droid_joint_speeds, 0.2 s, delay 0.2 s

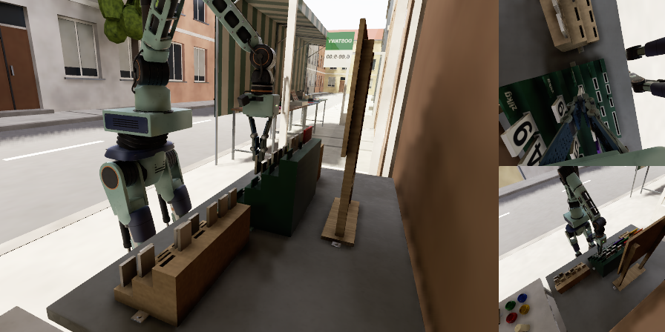R joints 32 35 26 107 -22 43 -80, 497 -95 210, 0 0 -100, -100 6 0, 6. Torso joints 433. Base. Camera 763 -888 422, -33 90 -29, 93 36 4

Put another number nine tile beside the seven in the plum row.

[-0.01, 0.01, 0.00, 0.00, -0.02, 0.00, -0.02, 1.00, 0.000, 0.000, 0.000, 0.00]
